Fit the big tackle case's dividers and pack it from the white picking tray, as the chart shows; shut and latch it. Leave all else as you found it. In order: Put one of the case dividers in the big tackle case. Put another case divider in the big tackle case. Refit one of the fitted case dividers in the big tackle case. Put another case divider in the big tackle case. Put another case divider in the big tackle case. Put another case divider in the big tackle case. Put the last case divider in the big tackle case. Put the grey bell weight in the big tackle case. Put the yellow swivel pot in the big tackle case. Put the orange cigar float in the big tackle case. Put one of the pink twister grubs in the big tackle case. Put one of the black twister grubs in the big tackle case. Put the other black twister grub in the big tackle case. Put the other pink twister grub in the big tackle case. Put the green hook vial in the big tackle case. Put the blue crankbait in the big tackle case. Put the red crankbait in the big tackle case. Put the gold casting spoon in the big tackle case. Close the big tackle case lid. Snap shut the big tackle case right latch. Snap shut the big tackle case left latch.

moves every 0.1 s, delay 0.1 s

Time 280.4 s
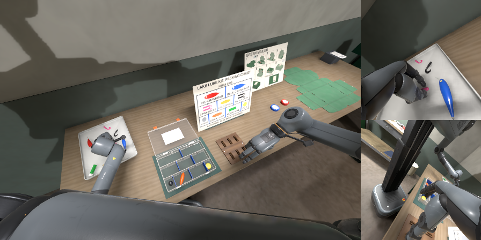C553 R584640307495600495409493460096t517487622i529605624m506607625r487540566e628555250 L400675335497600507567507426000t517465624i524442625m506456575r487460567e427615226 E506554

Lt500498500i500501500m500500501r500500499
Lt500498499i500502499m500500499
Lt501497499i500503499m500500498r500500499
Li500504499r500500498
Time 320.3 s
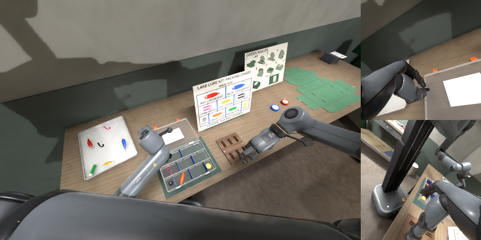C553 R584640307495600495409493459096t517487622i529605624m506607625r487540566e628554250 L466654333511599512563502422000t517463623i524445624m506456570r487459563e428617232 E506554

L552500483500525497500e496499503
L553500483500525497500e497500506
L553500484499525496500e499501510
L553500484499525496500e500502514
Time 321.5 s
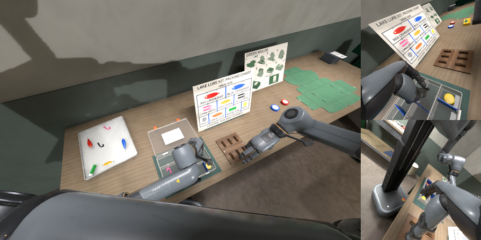C553 R584640307495600495409493460096t517487622i529605624m506607625r487540566e628554250 L526656313525596491477497403000t517463623i524445624m506456570r487459563e433619246 E506554

L500509500
L499507500
hold
L500501500
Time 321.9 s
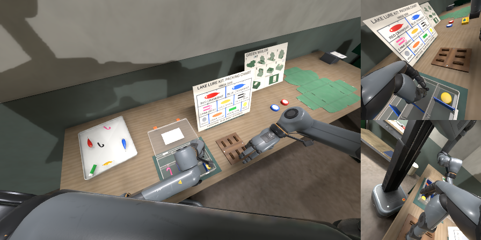C553 R584640307495600495409493460096t517487622i529605624m506607625r487540566e628555250 L528660313525596491476497403000t517463623i524445624m506456570r487459563e433619245 E506554

hold
hold
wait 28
L500508501
L500515501
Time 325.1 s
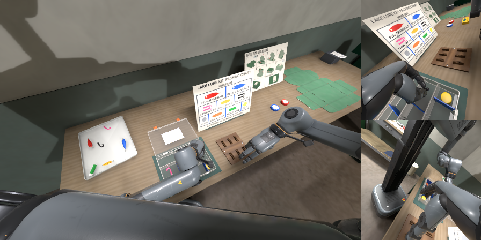C553 R584640307495600495409493460096t517487622i529605624m506607625r487540566e628555250 L528661313525596491476497403000t517463623i524445624m506456570r487459563e433619245 E506554

L500519501
L500520501
L500517501
L500513501
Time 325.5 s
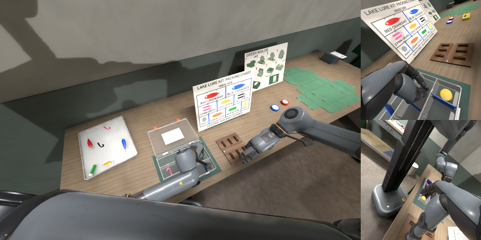C553 R584640307495600495409493460096t517487622i529605624m506607625r487540566e628555250 L527669313525596491476497403000t517463623i524445624m506456570r487459563e434619245 E506554

L500508500t501500500i500499500m500500501r500500501
L500505500t500503500i500497500m500500503r500500503
Lt500504501i501495501m500500504r500500504
Lm500500502
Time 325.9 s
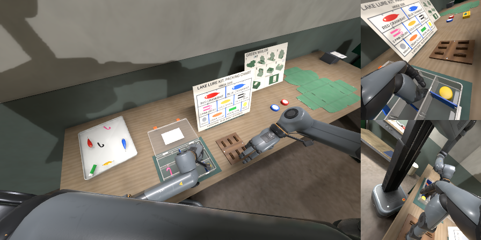C553 R584640307495600495409493460096t517487622i529605624m506607625r487540566e628555250 L528672313525596491476497403000t517465623i524444624m506456572r487460564e434619245 E506554

Li500497501m500500502
Lt500501500
hold
hold
hold
Lt500501500
hold
Lt500502500
hold
hold
Lt500502500
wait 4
L500494499
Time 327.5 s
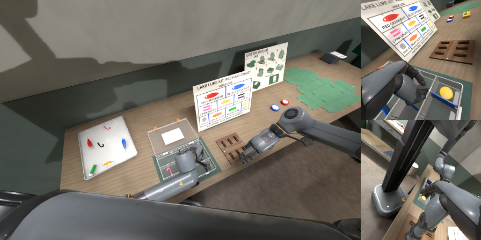C553 R584640307495600495409493460096t517487622i529605624m506607625r487540566e628555250 L528672313525596491476497403003t517467623i525440625m506456575r487459567e434619245 E506554

L499487499e496499503
L498477500
L493469501t500499500
L480468503t500499500
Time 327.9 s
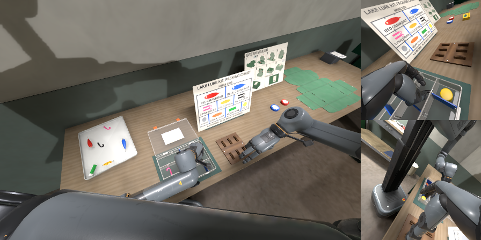C553 R584640307495600495409493460096t517487622i529605624m506607625r487540566e628555250 L527667313525596491476497403004t517469623i525440625m506456575r487459567e433619246 E506554

L466473505499501501500t500502500i500497500
L455483507497502502500
L449492509496504503500e462487504
L448497510496504504500e461484506
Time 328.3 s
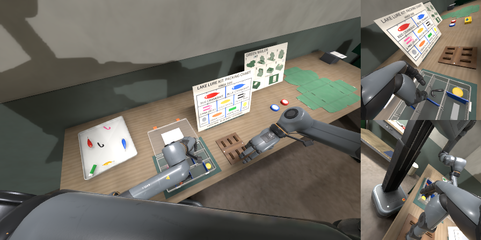C553 R584641307495600495409493460096t517487622i529605624m506607625r487540566e627555250 L514656315524596489475495403006t517470623i525438625m506456575r487459567e423617245 E506554

L448498510495503504500
L448499509495503504500
L448499508496503504500
L448498509497503504500
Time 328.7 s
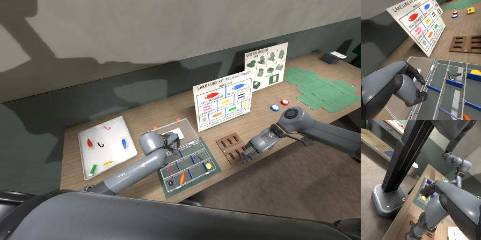C553 R584640307495600495409493460096t517487622i529605624m506607625r487540566e628555250 L491655319518597481471487405008t517471623i525437625m506456575r487459567e407609246 E506554

L448498509497503504500
L448499509498503504500
L448499509499502503500
L447499508499502503500
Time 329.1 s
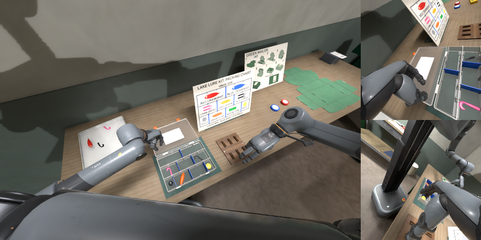C553 R585640307495600495409493460096t517487622i529605624m506607625r487540566e628555250 L469654323512597477467482407008t517471623i525437625m506456575r487459567e394598245 E506554

L447499508500502503500
L448499508501502503500e478467495
L447499508502502502500
L447498508503502502500
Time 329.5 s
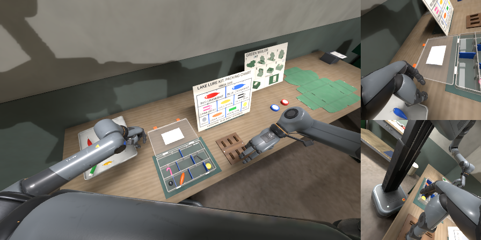C553 R584640307495600495409493460096t517487622i529605624m506607625r487540566e628555250 L446654326508597477466481408008t517471623i525437625m506456575r487459567e384585242 E506554

L447499508503501502500
L447499508504501501500
L447499508505501501500
L448499507506502501500
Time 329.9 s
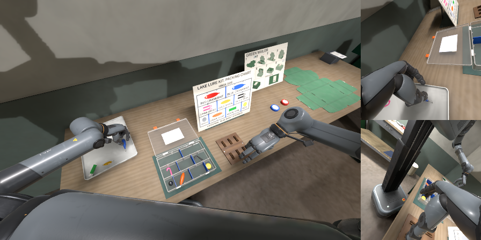C553 R584641307495600495409493460096t517487622i529605624m506607625r487540566e628555250 L423653330505598482464485408008t517471623i525437625m506456575r487459567e377572239 E506554

L448499507506502500500
L447499507506501500500
L447499508507501500500
L448499507508501500500e500500496
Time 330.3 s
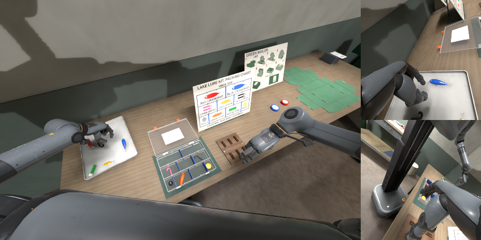C553 R584640307495600495409493460096t517487622i529605624m506607625r487540566e628555250 L400652333505599491462493408008t517471623i525437625m506456575r487459567e375562238 E506554

L449498507508501500500e503512493
L453500505507502499500e505520495
L459501506506502499500
L469505505
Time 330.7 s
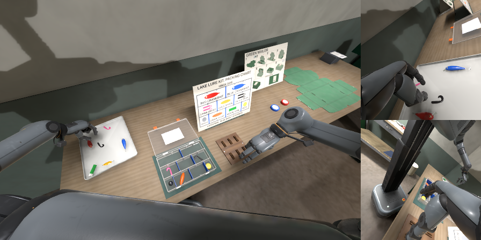C553 R584640307495600495409493460096t517487622i529605624m506607625r487540566e628554250 L378652337505600502460504408008t517471623i525437625m506456575r487459567e376565236 E506554

L478509504501500501500
L488512502
L496512500
L500510500
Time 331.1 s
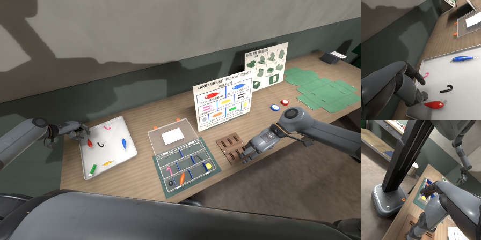C553 R584640307495600495409493460096t517487622i529605624m506607625r487540566e628554250 L368655338506600505460507409008t517471623i525437625m506456575r487459567e378572238 E506554

L500508500
hold
hold
hold
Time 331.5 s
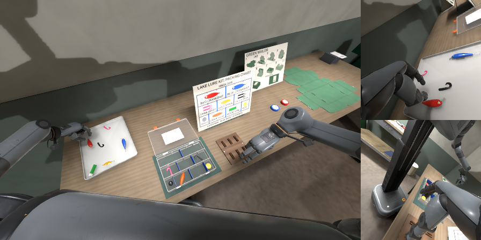C553 R584640307495600495409494460096t517487622i529605624m506607625r487540566e628554250 L368659338505600505460507409008t517471623i525437625m506456575r487459567e379575239 E506554

hold
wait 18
L508508498t500499500i500502500
L515516495500501500500t500498500i500501500
L519521494i500501500
